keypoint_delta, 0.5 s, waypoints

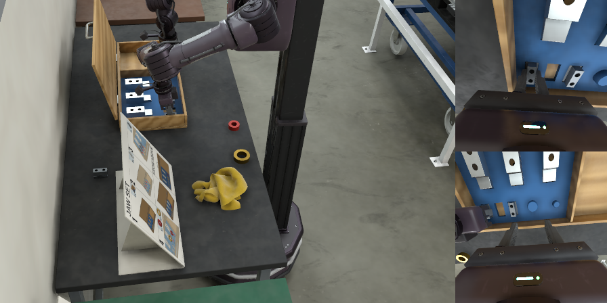R -171 1206 1696, 0 100 0, -15 0 99, 56. L -157 1312 1546, 17 98 3, -16 0 99, 16. Base. Camera 1348, 3 70 72, 100 -5 0

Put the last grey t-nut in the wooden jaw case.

R500500500 L500494500498500514503500485 B500500500
